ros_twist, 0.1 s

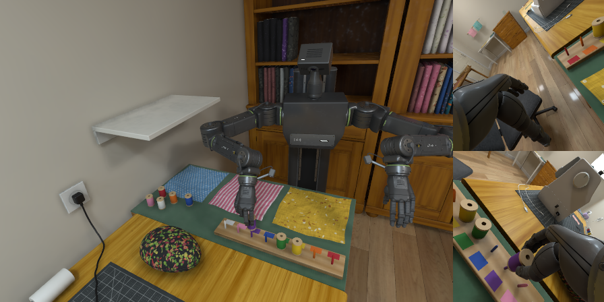R 608 -195 99, 0 0 -100, 100 4 0, 24, tips 13 17 105, 21 54 106, 6 53 106, -8 36 47, -18 35 43. L 522 224 124, 0 0 -100, -100 0 0, 81, tips 13 10 103, 18 -89 104, 3 -90 105, -11 -90 102, -24 -88 86. Base. Camera 1212 -50 673, -85 -29 -45, -28 96 -9

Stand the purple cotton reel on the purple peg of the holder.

right_twist: {linear: {x: 0.001, y: -0.008, z: -0.010}, angular: {x: 0.00, y: 0.00, z: 0.00}}
right_gripper: {position: 0.009}
right_thumb: {thumb_x: 0.000, thumb_y: 0.000, thumb_z: 0.000}
right_index: {index_x: 0.000, index_y: 0.000, index_z: 0.000}
right_middle: {middle_x: 0.000, middle_y: 0.000, middle_z: 0.000}
right_ring: {ring_x: 0.000, ring_y: 0.000, ring_z: 0.000}
right_little: {little_x: 0.000, little_y: 0.000, little_z: 0.000}
left_twist: {linear: {x: 0.000, y: 0.000, z: 0.000}, angular: {x: 0.00, y: 0.00, z: 0.00}}
left_gripper: {position: 0.081}
left_thumb: {thumb_x: 0.000, thumb_y: 0.000, thumb_z: 0.000}
left_index: {index_x: 0.000, index_y: 0.000, index_z: 0.000}
left_middle: {middle_x: 0.000, middle_y: 0.000, middle_z: 0.000}
left_ring: {ring_x: 0.000, ring_y: 0.000, ring_z: 0.000}
left_little: {little_x: 0.000, little_y: 0.000, little_z: 0.000}
cmd_vel: {linear: {x: 0.000, y: 0.000}, angular: {z: 0.00}}
